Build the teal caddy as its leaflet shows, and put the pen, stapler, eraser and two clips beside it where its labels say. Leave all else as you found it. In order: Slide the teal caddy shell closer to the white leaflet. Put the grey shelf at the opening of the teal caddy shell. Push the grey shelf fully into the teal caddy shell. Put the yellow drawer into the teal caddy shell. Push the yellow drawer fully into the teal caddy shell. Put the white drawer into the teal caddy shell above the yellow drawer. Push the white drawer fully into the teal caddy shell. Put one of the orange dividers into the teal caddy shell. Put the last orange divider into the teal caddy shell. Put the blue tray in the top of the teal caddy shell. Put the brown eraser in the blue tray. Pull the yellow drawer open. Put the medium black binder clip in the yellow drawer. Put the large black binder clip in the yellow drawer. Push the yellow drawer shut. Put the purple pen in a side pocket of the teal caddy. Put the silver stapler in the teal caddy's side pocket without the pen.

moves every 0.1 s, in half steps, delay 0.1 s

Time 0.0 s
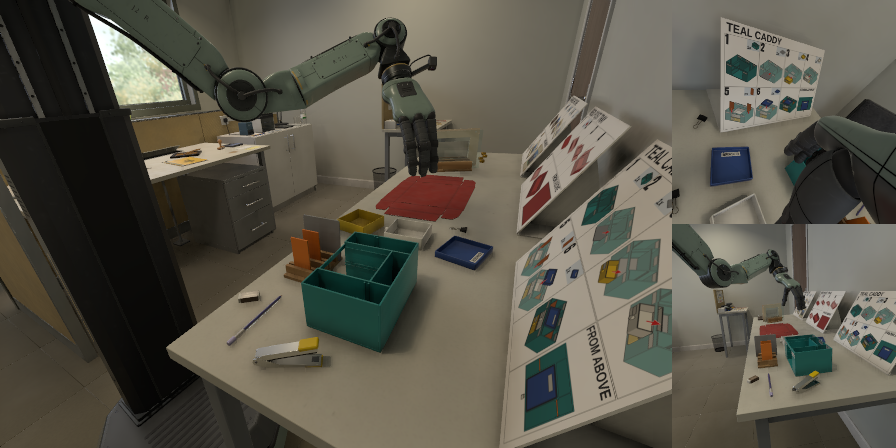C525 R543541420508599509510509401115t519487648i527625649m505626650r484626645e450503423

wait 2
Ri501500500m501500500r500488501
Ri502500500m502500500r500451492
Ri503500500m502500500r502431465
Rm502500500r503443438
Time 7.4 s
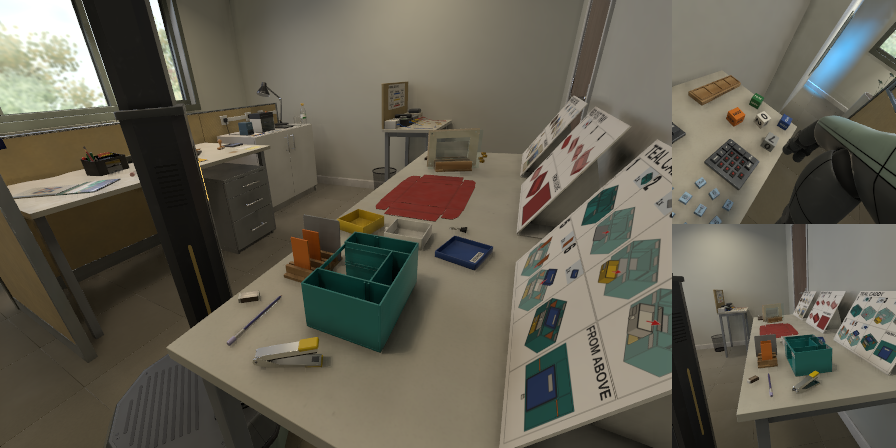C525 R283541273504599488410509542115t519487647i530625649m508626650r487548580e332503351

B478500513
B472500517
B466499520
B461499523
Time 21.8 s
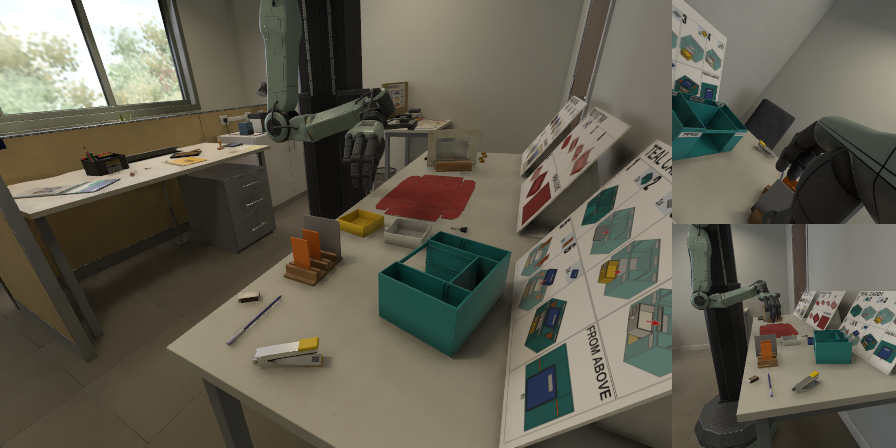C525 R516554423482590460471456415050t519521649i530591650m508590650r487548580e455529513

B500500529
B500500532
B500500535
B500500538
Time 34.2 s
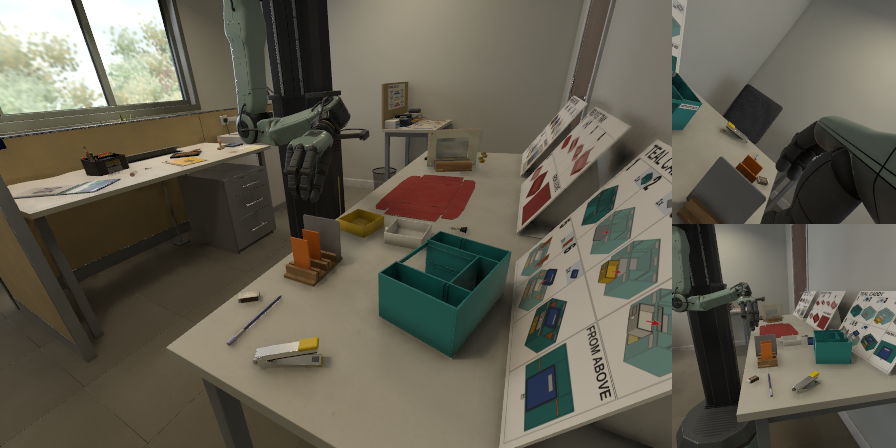C525 R480558414479590461468456416050t519521649i530591650m508590650r487548580e432530518

hold
R500500500
hold
Rt501509500i497509500m497510500
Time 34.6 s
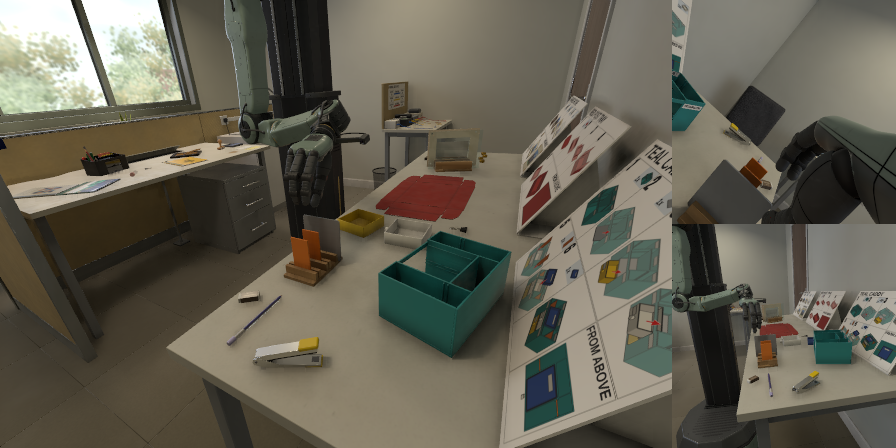C525 R480559413479589460468456416050t519521649i530591650m508590650r487548580e432530518

Rt501518501i497511500m497511500
Rt502519500
Rt503521498
Rt502514498m500501500
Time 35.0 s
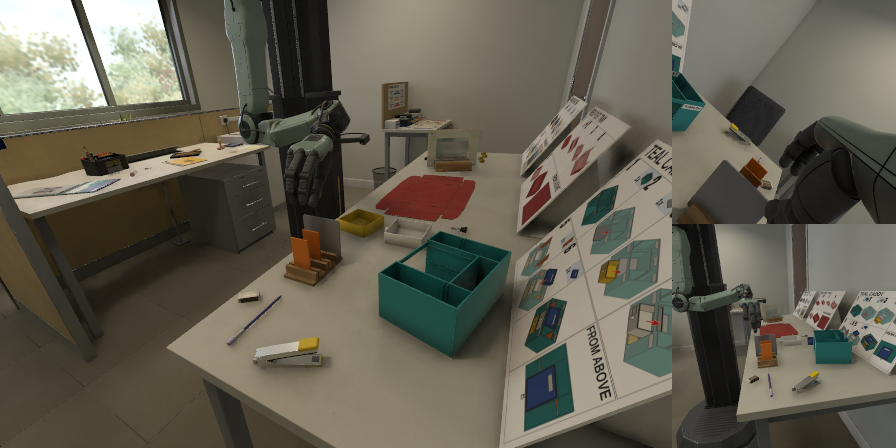C525 R480559413479589460468455416042t521539649i528601650m505601650r487548580e432530518

hold
hold
hold
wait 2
R508522502498500500500
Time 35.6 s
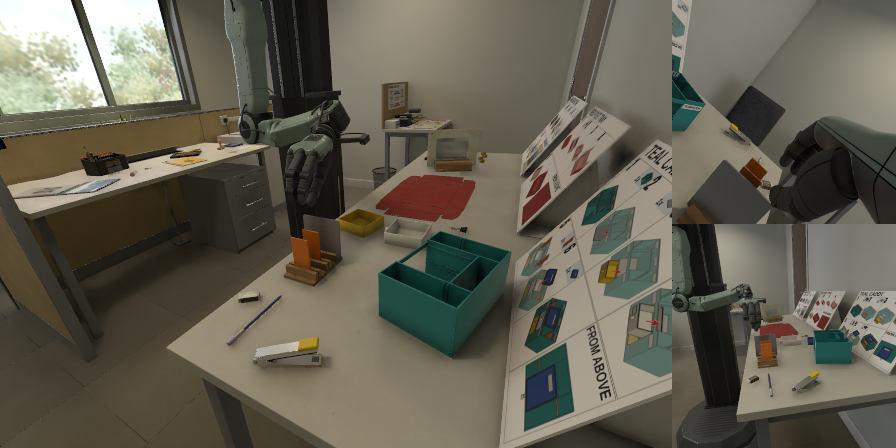C525 R480559413479589460468455416032t523550648i527601650m505601650r487548580e432530518

R514544503496498501500
R514552503
R508550502498500500500
R504542501
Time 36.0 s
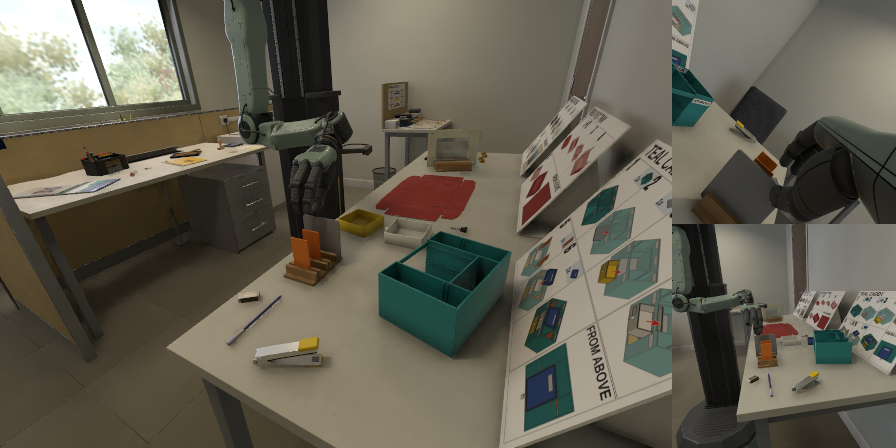C525 R482568413479588458469453417032t523551648i527602650m505601650r487548580e432530517

R500532502
R500516500
R500506500
hold
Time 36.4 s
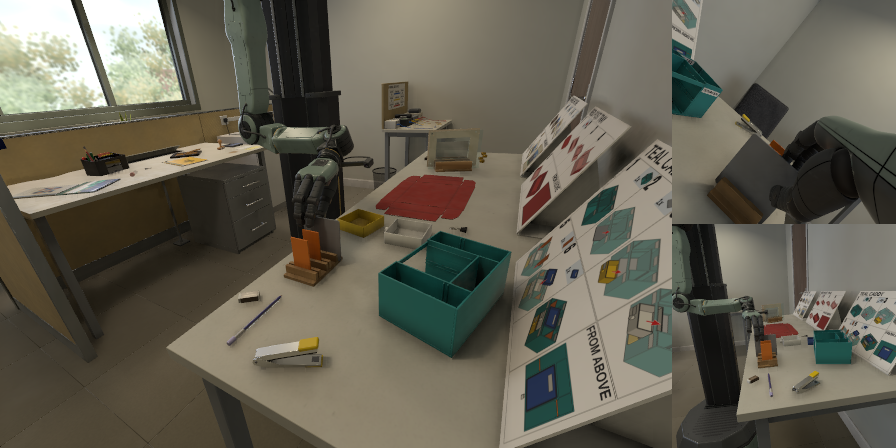C525 R483573413479588458469453417032t523551648i527602650m505601650r487548580e432530517

hold
Rt503516493i500491500m500491500
Rt505526486i501491502m499491503
Rt505524486i502485499m499484497
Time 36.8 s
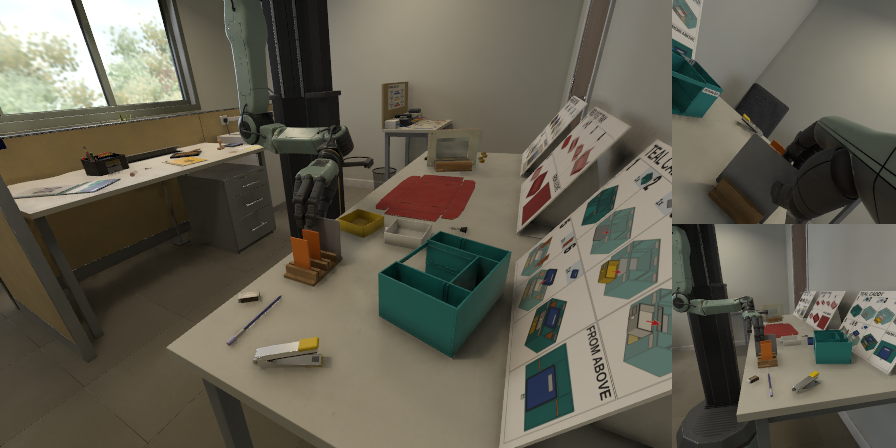C525 R483573414479588458469453417010t526565641i528595650m505595651r487548580e432530517

Ri501483497m500484495
Ri500484497m501484495
Rt500508494i500484496m501485494
Rt500512490i500484496m501485494
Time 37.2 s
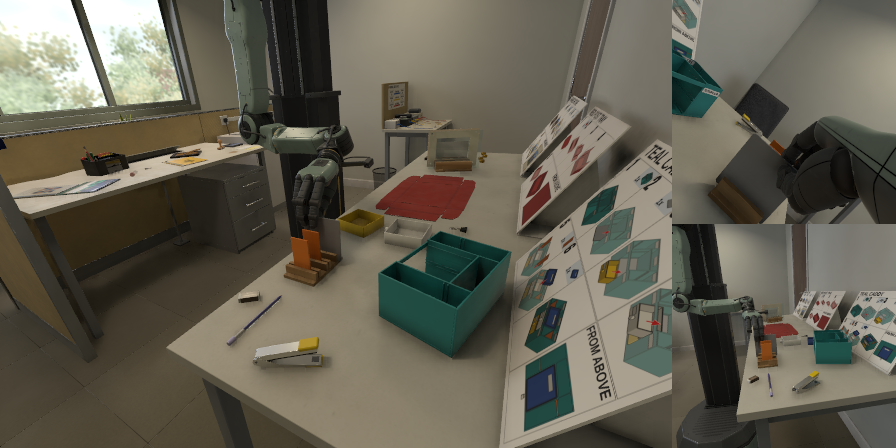C525 R483573414479588458469453417000t528573635i530586650m505583648r487548580e432530517

Rt500516487i500484496
Rt500518486i499484496
hold
Rt499518487
hold
R500498500
R500486500
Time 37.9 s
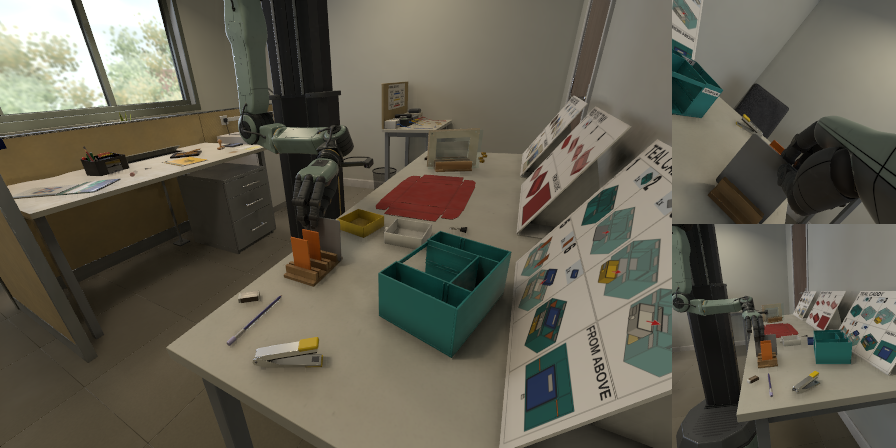C525 R483573414479588458469453417000t528574635i530586650m505583648r487548580e432530517

R500470500
R500458500
R500452500
R500442500
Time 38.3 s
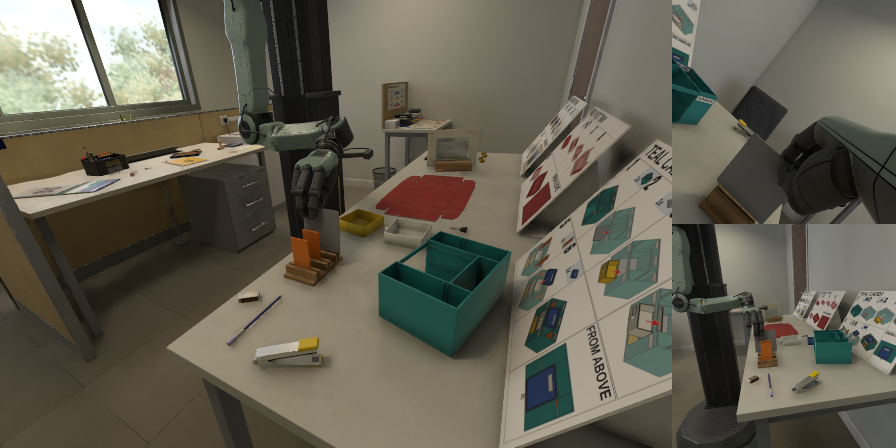C525 R483565414479588458469453417000t528574635i530587650m505583648r487548580e432530517

R500432500
R500432500
R500440500
R500452498
